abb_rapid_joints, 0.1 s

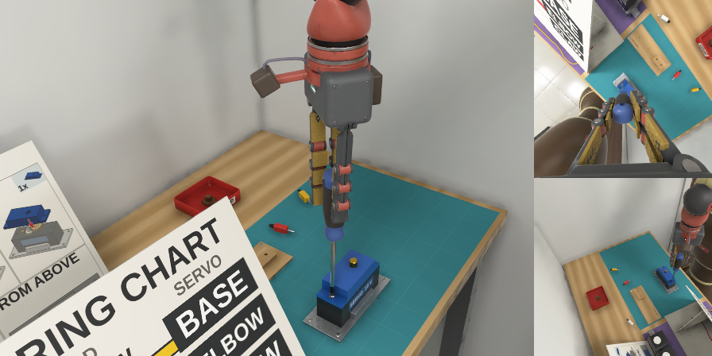R joints -9 2 35 105 0 38 143, 491 75 219, 0 0 -100, 72 -69 0, 31. Torso joints 269. Camera 238 565 613, 49 -68 -55, -83 -56 -5
MoveAbsJ [-9.0,1.8,34.8,105.2,0.4,38.0,142.7], vmax, fine, tool0;
g_MoveTo 30.5;
Set_torso [268.8];

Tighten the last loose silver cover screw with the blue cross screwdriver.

MoveAbsJ [-9.0,2.0,34.8,104.9,0.3,38.3,114.8], vmax, fine, tool0;
g_MoveTo 21.5;
